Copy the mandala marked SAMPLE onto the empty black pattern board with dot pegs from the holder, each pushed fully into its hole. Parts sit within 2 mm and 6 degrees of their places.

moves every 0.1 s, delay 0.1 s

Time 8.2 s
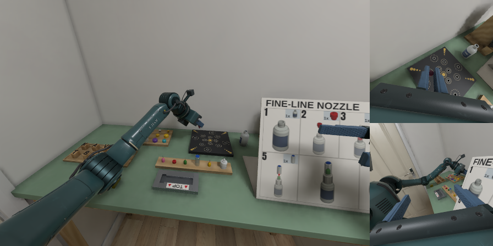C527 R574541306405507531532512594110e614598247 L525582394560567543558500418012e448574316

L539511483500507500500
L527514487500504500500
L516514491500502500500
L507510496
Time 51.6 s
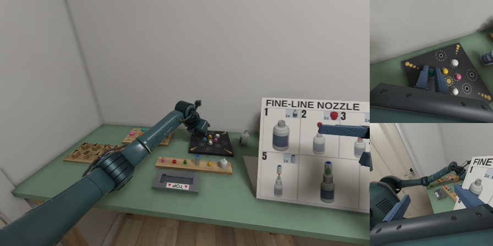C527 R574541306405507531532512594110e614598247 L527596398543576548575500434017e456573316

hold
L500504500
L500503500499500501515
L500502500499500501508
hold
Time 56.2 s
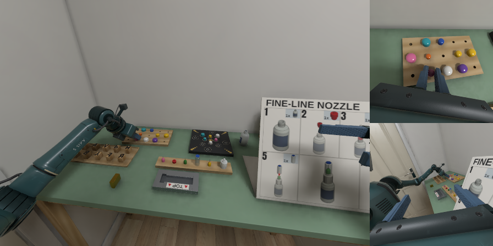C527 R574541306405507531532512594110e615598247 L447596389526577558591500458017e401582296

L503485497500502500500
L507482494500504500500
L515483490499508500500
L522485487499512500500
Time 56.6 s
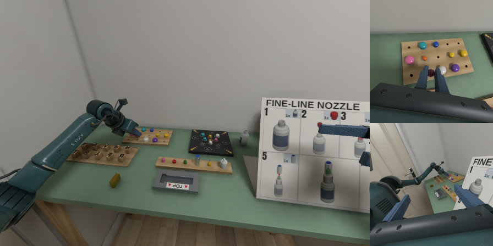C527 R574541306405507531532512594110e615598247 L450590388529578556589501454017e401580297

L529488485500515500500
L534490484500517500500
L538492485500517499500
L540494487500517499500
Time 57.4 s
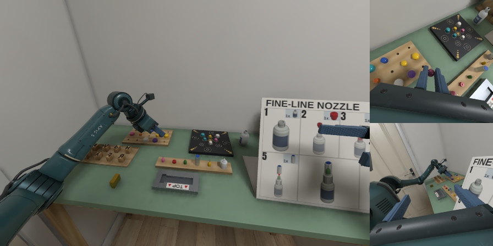C527 R574541306405507531532512594110e614598247 L482583377552578535556500417017e413579305

L551502499500516500500
L550502501500516500500
L550504503500515499500
L549506504500513499500
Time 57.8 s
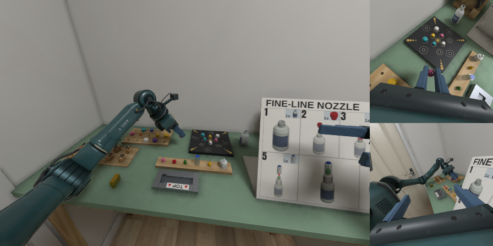C527 R574541306405507531532512594110e614598247 L504584377559578521534500406017e428576313

L544508504501511500500
L537510504501510500500
L526513504500507500500
L516513503500504500500
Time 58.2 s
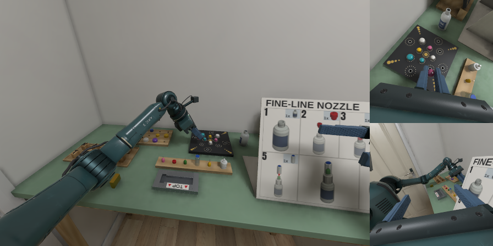C527 R574541306405507531532512594110e614598247 L522588378562578511518500402017e443572317

L507508501
L502502501
hold
L500500500
L500501500
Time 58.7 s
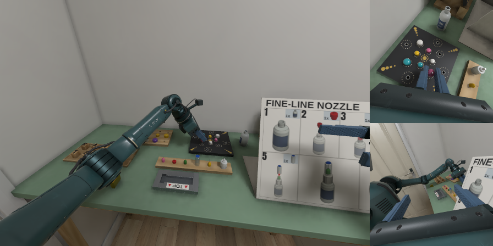C527 R574541306405507531532512594110e614598247 L525591379562578510515500401017e448572317

L500505500
L500509500
L499509500
L499506500
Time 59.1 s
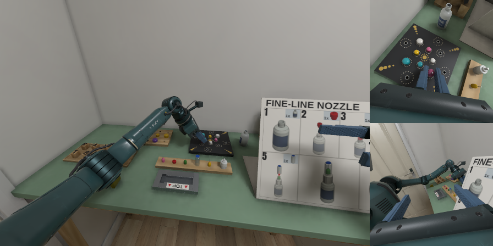C527 R574541306405507531532512594110e614598247 L525593379562578510515500401017e447573317

L500505500
L500504500
L500503500
hold
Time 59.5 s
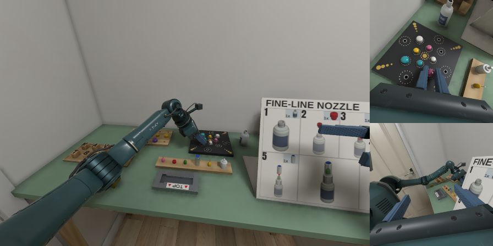C527 R574541306405507531532512594110e614598247 L525595379562578510515500401017e447574317

hold
L500503500
L500506500
L500505500
hold
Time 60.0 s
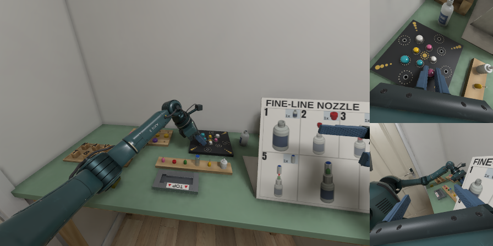C527 R574541306405507531532512594110e614598247 L525596379562578510515500401017e447574316

L500503500
L500502500500500500515
L500502500500500500508
hold
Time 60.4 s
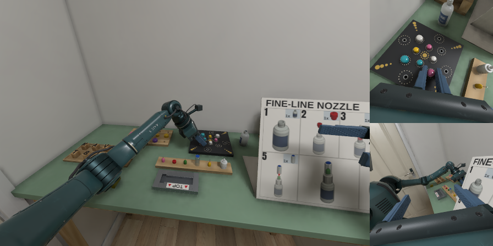C527 R574541306405507531532512594110e614598247 L525596379562578510515500401026e447575316

hold
L500498500
L500493500
L499487501e503496501
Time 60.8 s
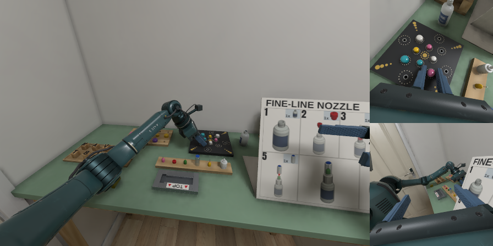C527 R574541306405507531532512594110e614598247 L525596379562578510515500401025e447575316

L495485505500499500500
L490486510500497500500
L482487518500493499500
L474489524500490498505
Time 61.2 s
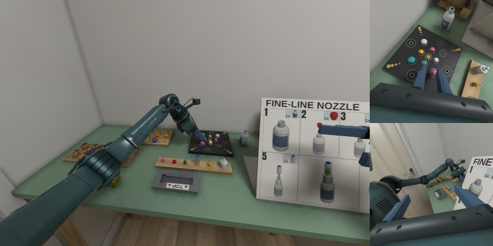C527 R574541306405507531532512594110e614598247 L522590382562577512519500402025e447572317

L465491529501488498500
L460493530501486498497
L457494529501484498500
L456495525501483498500
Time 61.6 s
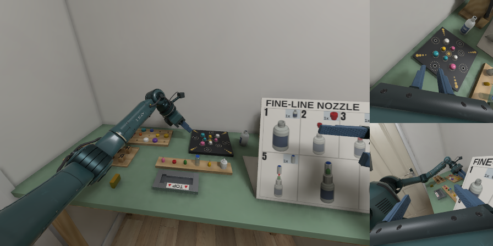C527 R574541306405507531532512594110e614598247 L506586395561575525537500407027e441569318

L456497519501482498500
L457500513502482498500e474513491
L459502506502483498500
L461504500502483498500
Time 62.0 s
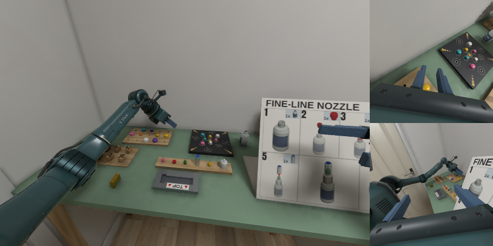C527 R574541306405507531532512594110e614598247 L488585402554573542561500420027e431571315

L466506495502484498500
L471509491501486498500
L479512492501490499500
L486514493500494500500
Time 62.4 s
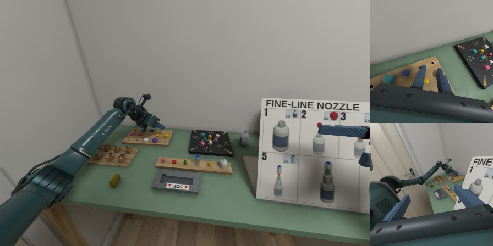C527 R574541306405507531532512594110e614598247 L473588399546570555577500436027e418578308

L494509496500497500500
hold
hold
hold
L500507500
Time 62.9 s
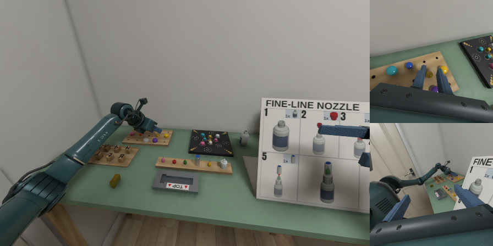C527 R574541306405507531532512594110e614598247 L471591398543570557579500439027e414581305

L500514500
L500515500
L500510500
hold
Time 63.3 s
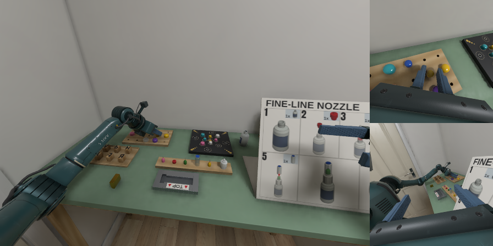C527 R574541306405507531532512594110e614598247 L471596398543570557579500439027e414582304

L500501500
L500500500500500500473
hold
hold
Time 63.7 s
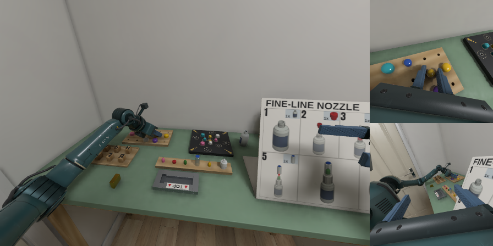C527 R574541306405507531532512594110e614598247 L471597398543570557579500439023e414583304

hold
L500499500
L500495500
L501489500
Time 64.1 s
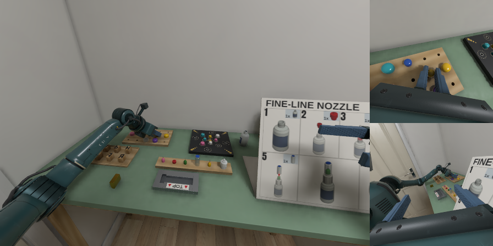C527 R574541306405507531532512594110e614598247 L471597398543570557579500439017e414583304

L503484499500502500500
L508483498500504500500
L519483497500507500500
L530483495500511500500
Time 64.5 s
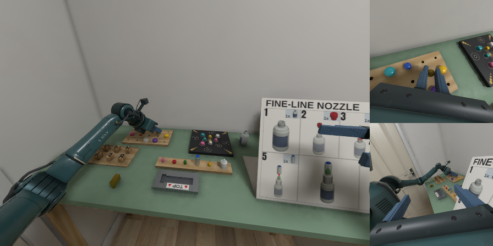C527 R574541306405507531532512594110e614598247 L472591398545570556578500437017e415580306

L539486491500514500500
L546489488500515500500
L549493487500515500500
L549496487500514500500e528498510
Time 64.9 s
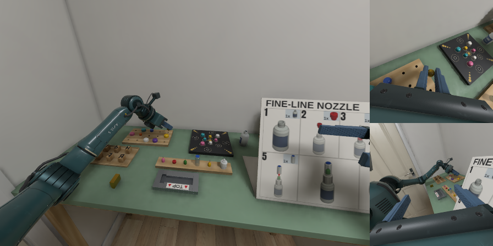C527 R574541306405507531532512594110e614598247 L489585394555570546564500423017e422577311

L549498486500513500500e529500508
L548500485500511500500
L547501485500510500500
L548502485500510499500
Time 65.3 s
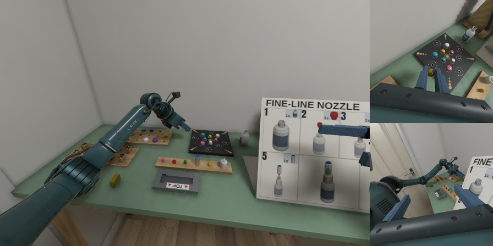C527 R574541306405507531532512594110e614598247 L510583388562570534548500412017e434576315

L548505485500510500500
L546506485500509500500
L542507486500508500500
L535510488500507500500
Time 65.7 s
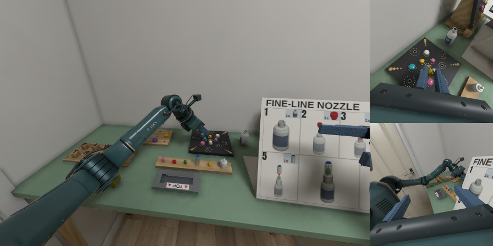C527 R574541306405507531532512594110e614598247 L531585381567570525535500406017e447574316

L525512491500505500500
L516513494
L508508498500501500500
hold
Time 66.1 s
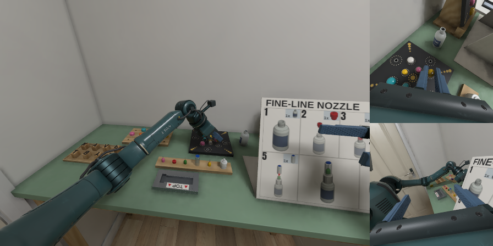C527 R574541306405507531532512594110e614598247 L542590377568570519527500404017e454575316

L500500500
hold
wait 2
L499504499
L499509499
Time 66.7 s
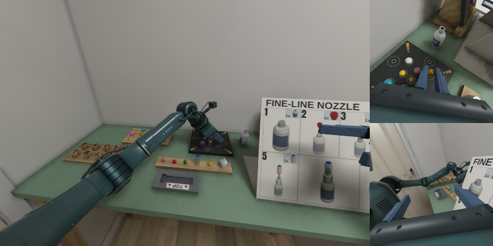C527 R574541306405507531532512594110e614598247 L543590377569570519527500404017e455575316

L500509499
L500506500
L500504500
L500504500
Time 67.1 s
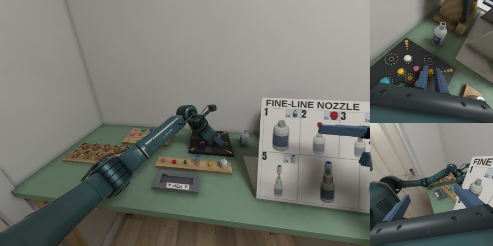C527 R574541306405507531532512594110e614598247 L543594377569570519527500404017e454577315

L500503500
hold
hold
L500503500
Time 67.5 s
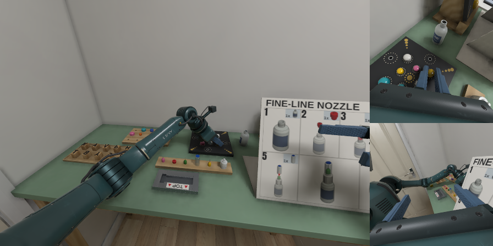C527 R574541306405507531532512594110e614598247 L543595377569570519527500404017e454577315

L500506500
L500505500
hold
L500503500
L500502500500500500514
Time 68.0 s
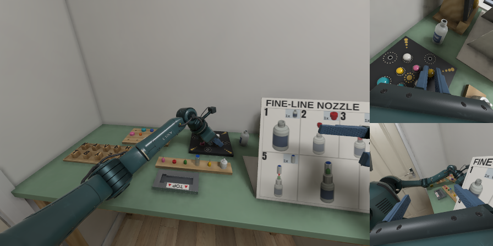C527 R574541306405507531532512594110e614598247 L543595377569570519527500404017e454578315

L500501500500500500508
hold
L500500500
L500499500
L500493500e503499500
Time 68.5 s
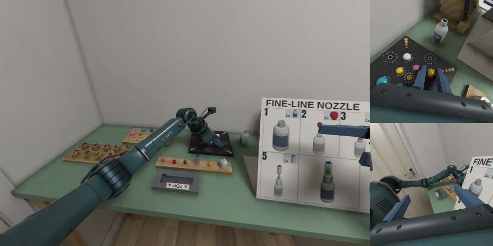C527 R574541306405507531532512594110e614598247 L543596377569570519527500404025e454578315

L499486500
L497483502500499500500
L491483506500497500500
L482483512500494499500
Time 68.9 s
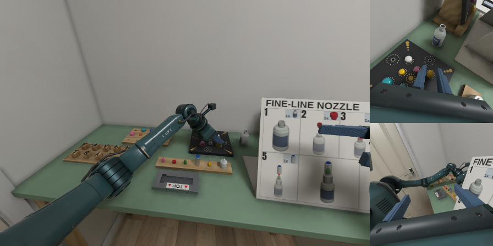C527 R574541306405507531532512594110e614598247 L542591377569570520527500404025e454576315

L472483517500492499506
L464485521501489499500
L459488524501487499500
L456491524500487499500
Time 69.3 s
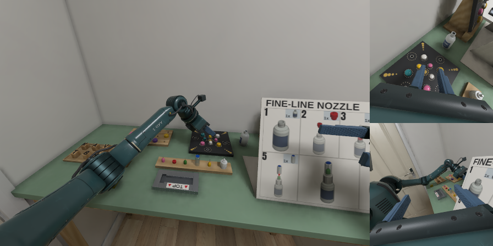C527 R574541306405507531532512594110e614598247 L531584384567569528539500408031e447574317

L454493524501487498500
L452495522501486498500e477505496
L452497521501486499500
L452498520501486499500
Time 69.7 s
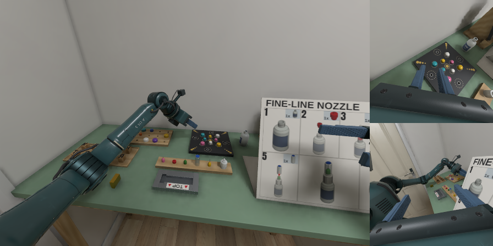C527 R574541306405507531532512594110e614598247 L511581394561567542557500418031e437574316

L452499518501486499500
L451501516501486499500
L450502516501487499500
L449503515502487499500
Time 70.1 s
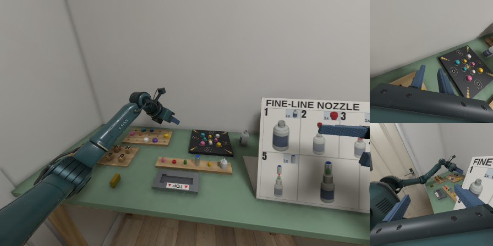C527 R574541306405507531532512594110e614598247 L490581402552565555573500432031e427575313

L450505513502486499500
L450507511501486499500
L450509510501487499500e483506489
L456512508501489500500
